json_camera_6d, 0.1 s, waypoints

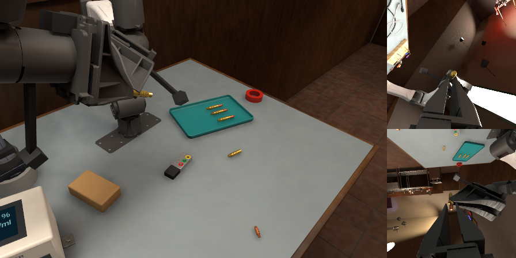R -104 -53 417, 62 -13 78, -76 -34 55, 19. L -89 -59 442, -2 50 -87, 56 -71 -42, 9. Camera 527, 5 -78 -62
{"right": {"position": [-0.104, -0.053, 0.417], "rotation": [-0.193, 0.931, 0.311, -0.764, -0.341, 0.547], "gripper": 0.019}, "left": {"position": [-0.089, -0.059, 0.442], "rotation": [0.829, 0.494, 0.263, 0.559, -0.713, -0.423], "gripper": 0.009}}

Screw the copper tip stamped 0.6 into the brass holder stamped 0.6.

{"right": {"position": [-0.104, -0.053, 0.417], "rotation": [-0.193, 0.931, 0.311, -0.764, -0.341, 0.547], "gripper": 0.019}, "left": {"position": [-0.089, -0.059, 0.442], "rotation": [0.832, 0.491, 0.258, 0.555, -0.717, -0.422], "gripper": 0.004}}
